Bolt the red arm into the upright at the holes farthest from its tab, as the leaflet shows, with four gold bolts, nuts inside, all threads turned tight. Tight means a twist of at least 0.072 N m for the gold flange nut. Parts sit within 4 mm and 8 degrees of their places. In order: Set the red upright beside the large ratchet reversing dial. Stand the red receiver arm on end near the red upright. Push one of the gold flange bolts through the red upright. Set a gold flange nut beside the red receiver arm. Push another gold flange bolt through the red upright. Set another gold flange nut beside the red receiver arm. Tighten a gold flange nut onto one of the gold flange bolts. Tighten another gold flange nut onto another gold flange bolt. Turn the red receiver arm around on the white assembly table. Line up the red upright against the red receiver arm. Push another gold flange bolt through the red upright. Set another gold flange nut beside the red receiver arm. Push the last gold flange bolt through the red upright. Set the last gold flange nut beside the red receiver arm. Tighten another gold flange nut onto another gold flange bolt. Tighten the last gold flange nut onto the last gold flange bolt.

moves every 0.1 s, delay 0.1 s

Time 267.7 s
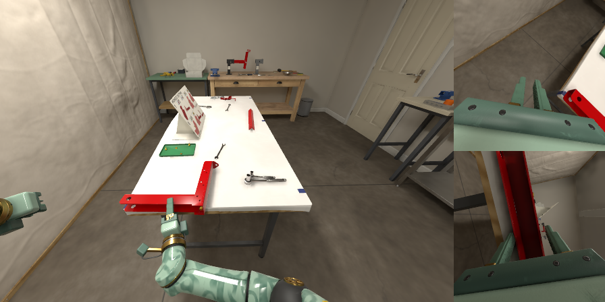C535 R454621339468503595497400503063e539601269 L373592313461574554581500558017e370524221 E500535

Re500484523
R501499501e498480524
Re495478522
Re493477520
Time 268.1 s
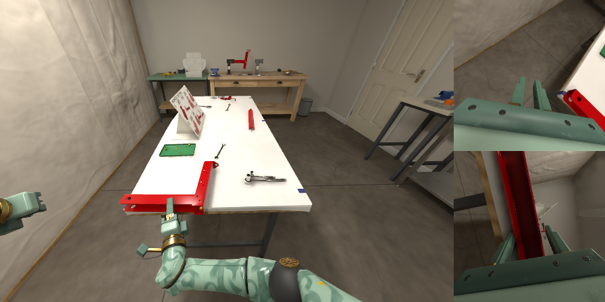C535 R454621339468503595497400502063e539595277 L373592313461574554581500558017e370524221 E500535

R500498501500501500500e490476519
Re488475516
Re487474513
R501498498e489480508
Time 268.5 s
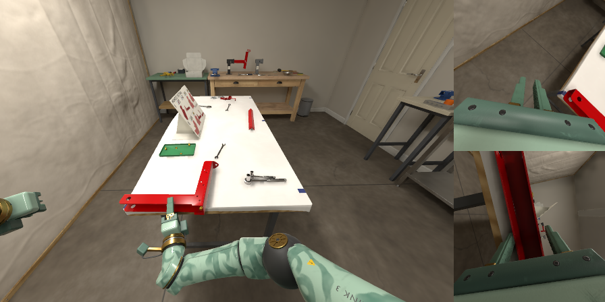C535 R454621339468503595497400502063e535584285 L373592313461574554581500558017e370523221 E500535

R502499493
R504500487
R507501480
R507499478
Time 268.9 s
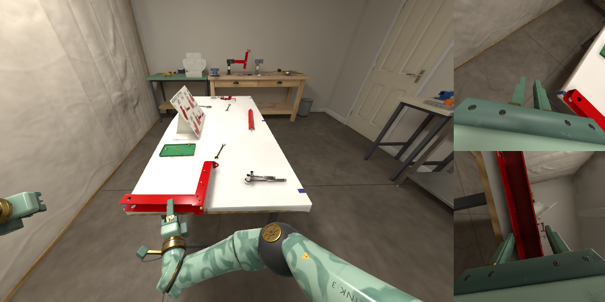C535 R455621336468504595497400503063e534580287 L373592313461574554581500558017e370524221 E500535

R505496482
R503489488499501502500
R503478493496503506500
R503469496490508513500
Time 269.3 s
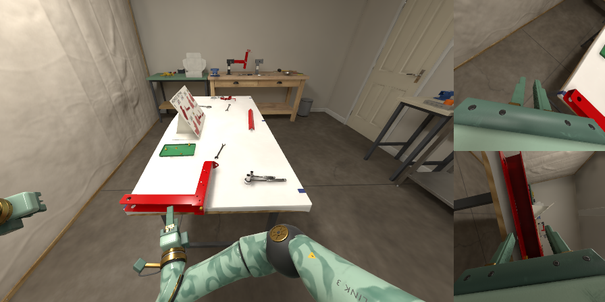C535 R457619328469504595498400504063e538582288 L373592313461574554581500558017e370524221 E500535

R503465498483514523500
R503465498477518531500
R503465498474520534500
R502463498476520532500
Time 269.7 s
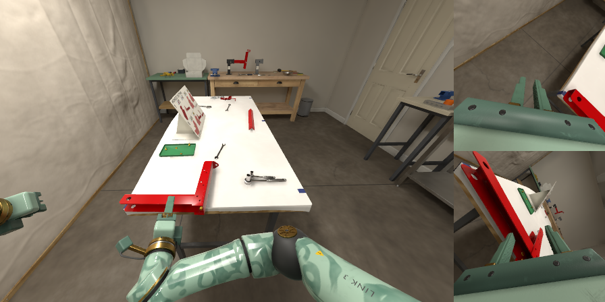C535 R459604327483521596532409526063e539585286 L373592313461574554581500558017e370524221 E500535

R501460498480517527500
R501455498486512519500e478494491
R501449498493506509500e484475512
R501451499498502503500e492460527
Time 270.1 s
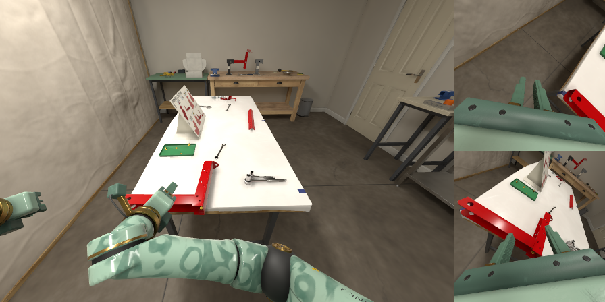C535 R460586327492547588571441538063e531587280 L373592313461574554581500558017e370524221 E500535

R501463500e498461525
R500477500501501500500e499472516
R500489499e499487507
hold
